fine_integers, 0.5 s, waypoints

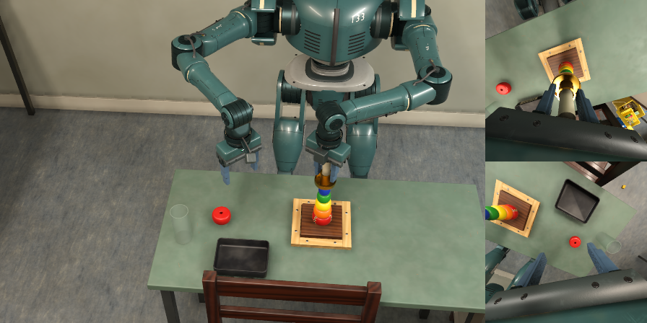R 553 -235 262, 0 0 -100, 65 -76 0, 78. L 505 -7 225, 0 1 -100, 52 85 1, 38. Base. Camera 1668 -62 1464, -69 -10 -72, -11 99 -3
55348,-23493,26168,-29423,-10930,47,7844,50542,-677,22546,8510,30236,90,3810,0,0,0

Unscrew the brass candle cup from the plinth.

55350,-23496,26165,-29423,-10930,48,7844,50559,-669,22549,-4338,31133,97,2210,-1,-19,0
